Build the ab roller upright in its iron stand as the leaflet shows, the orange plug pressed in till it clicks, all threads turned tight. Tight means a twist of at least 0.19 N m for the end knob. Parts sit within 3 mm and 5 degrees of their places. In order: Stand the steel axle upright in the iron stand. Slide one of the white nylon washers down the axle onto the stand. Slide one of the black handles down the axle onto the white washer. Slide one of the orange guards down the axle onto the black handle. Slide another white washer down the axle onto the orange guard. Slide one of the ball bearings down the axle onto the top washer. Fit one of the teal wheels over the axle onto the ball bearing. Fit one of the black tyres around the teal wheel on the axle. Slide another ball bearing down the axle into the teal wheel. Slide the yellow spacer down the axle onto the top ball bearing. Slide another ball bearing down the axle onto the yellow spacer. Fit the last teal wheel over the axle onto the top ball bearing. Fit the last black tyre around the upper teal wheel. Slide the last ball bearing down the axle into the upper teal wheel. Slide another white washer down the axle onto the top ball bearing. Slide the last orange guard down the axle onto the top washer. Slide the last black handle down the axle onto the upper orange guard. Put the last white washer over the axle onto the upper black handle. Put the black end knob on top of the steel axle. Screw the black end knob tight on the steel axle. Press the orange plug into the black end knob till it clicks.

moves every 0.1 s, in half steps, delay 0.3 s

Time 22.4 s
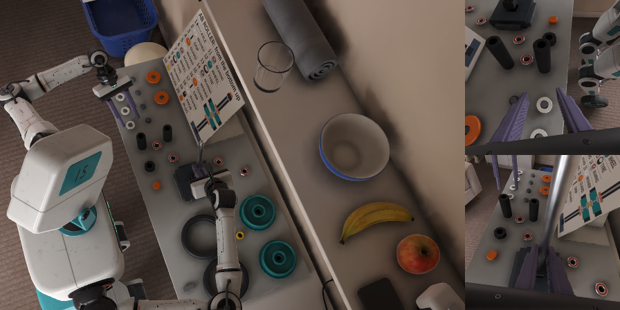C566 R518857388474571566593500537015e535809268 L456882439538579452422500438052e368836430

R502514499
R499508498
hold
hold
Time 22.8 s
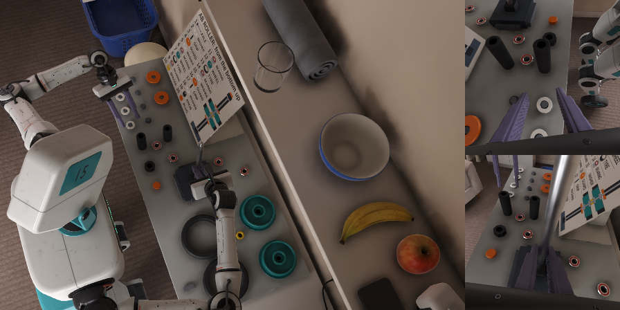C566 R518861388473571565592500538015e535811269 L456882439538579452422500438052e368836430

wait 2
R500504500
R500510500
R500512500
R500510500
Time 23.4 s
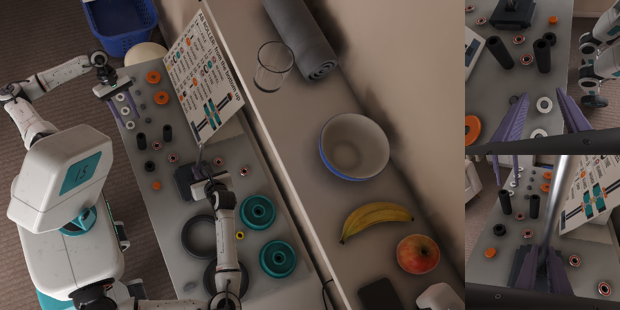C566 R517862388473571566593500538015e535812269 L456882439538579452422500438052e368836430

R500506500
hold
hold
R500504500499500498520
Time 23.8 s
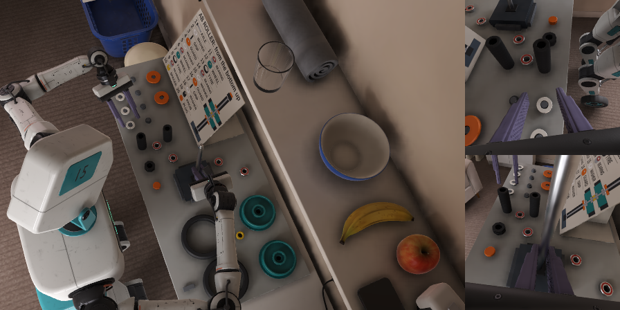C566 R518864388473571566593500538015e535813269 L456882439538579452422500438052e368836430

hold
hold
hold
hold
hold
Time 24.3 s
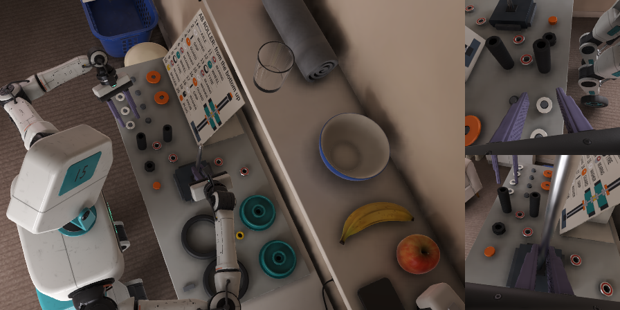C566 R518864388474571565593500538035e535813269 L456882439538579452422500438052e368836430

hold
hold
hold
hold
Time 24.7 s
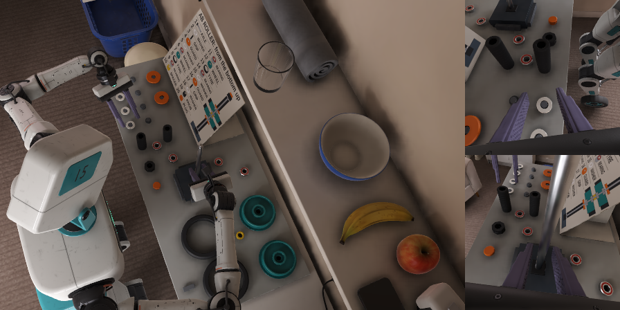C566 R518864388474571565593499538035e535813269 L456882439538579452422500438052e368836430

hold
hold
hold
R506492484 L500510500
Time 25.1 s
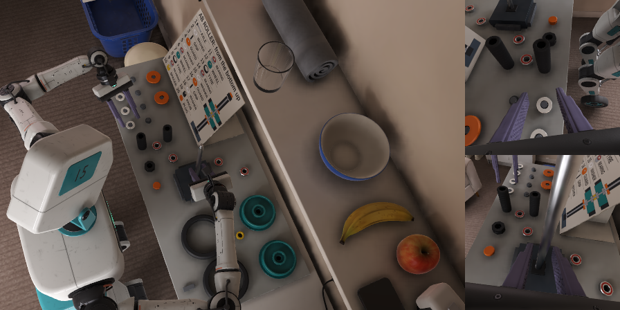C566 R518864388474571565593499538035e535813269 L456882439538579452422500438052e368836430

R514484468 L500520500
R529478448498504501500 L500530500
R546478436498512501532 L500536500
R577492442497532499500 L502532499
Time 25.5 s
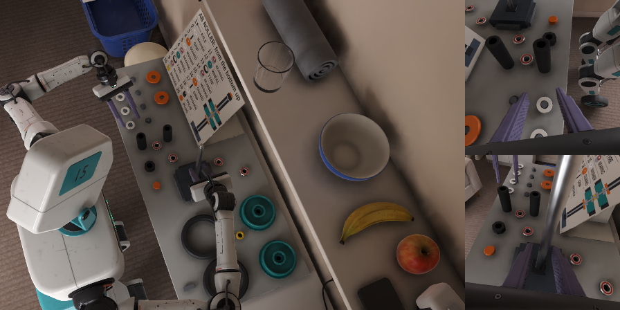C566 R519863386474571565593499538035e535812265 L456884439538579452422500438052e368837430

R606514453493550499500e496472451 L500520500500500500460
R619526462492560501500e497470469 L500510500500500500460
R625530466492564501500e500478485 L500506500500500500460
R624530464491564500500e501488497 L500502500
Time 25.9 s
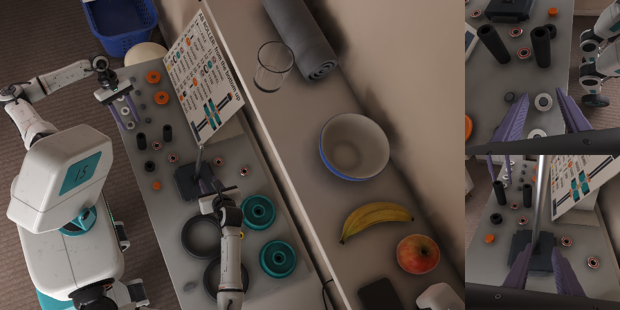C566 R535861372490573568599500516050e535808252 L456891439538579451421500438052e368838429

R622530463491564500500e502492510 L500500500500500500460
R612538466494560501500 L500500500500500500490
R596540470495552502500 L500500500500500500490
R559542480496532502500 L500500500500500500490
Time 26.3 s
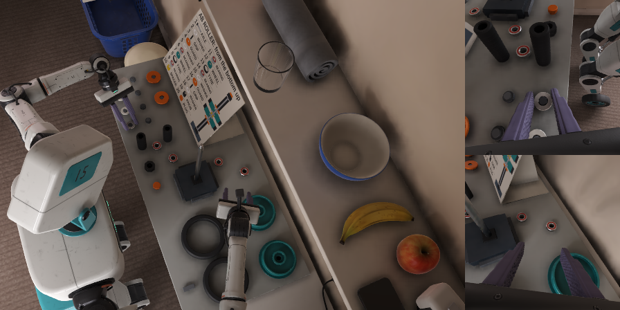C566 R559867366517577562597500474067e535805251 L456891439538579452421500438032e368838429

R523540492497514499500
R505524498
R501508502
hold
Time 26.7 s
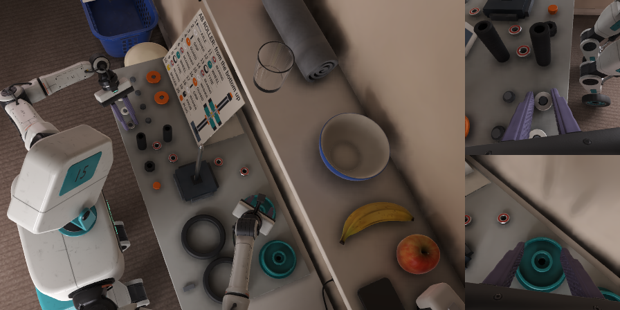C566 R576876360533579552584500445067e535808254 L456892439538579452421500438032e368838429

hold
hold
hold
L500484500
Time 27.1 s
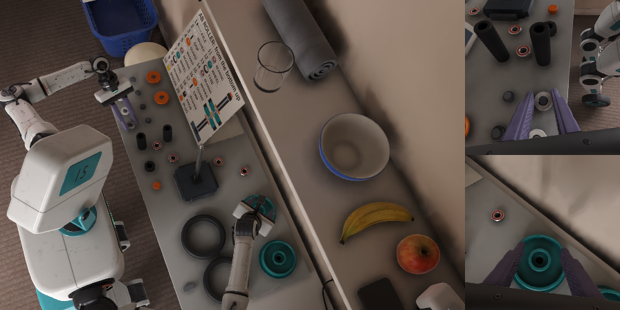C566 R577878360534579551583500444067e535809255 L456892439538579452421500438032e368838429

L502466499
L509448491500498500500
L519434483
L536424469500494500500
L554422454500492500500
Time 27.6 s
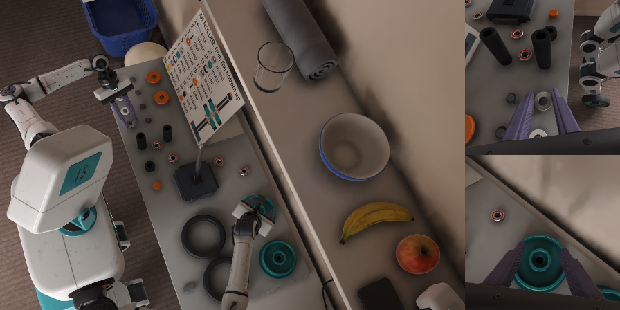C566 R577878361534579551583500445067e535809255 L457885438539579452422500437032e368837430

L561422449500492500500
L561420449497490499500e526460534
L561422449497490499500
L561422449499490498500
